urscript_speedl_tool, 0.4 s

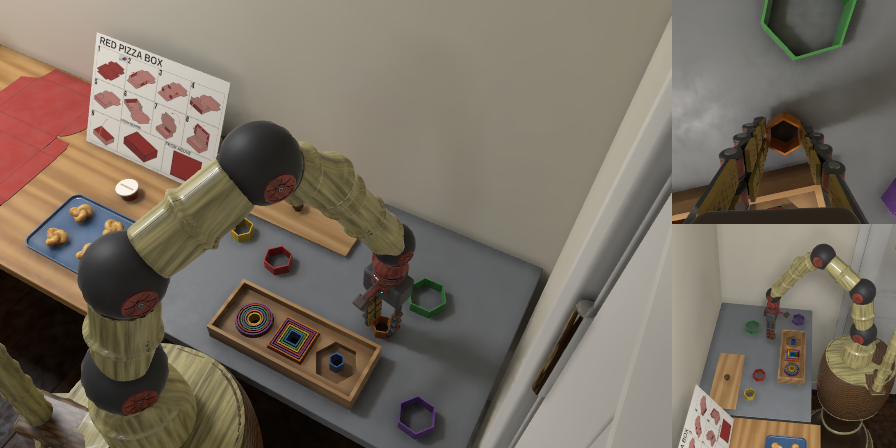R 106 1214 709, -1 100 0, 75 0 -66, 39. Base. Camera 1253, 0 78 63, 100 0 0

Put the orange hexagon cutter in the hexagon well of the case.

speedl(in_tool([-0.004, 0.001, -0.067, 0.00, 0.00, 0.02]), a=5)
rq_move(188)
set_base([0.000, 0.000, 0.000])
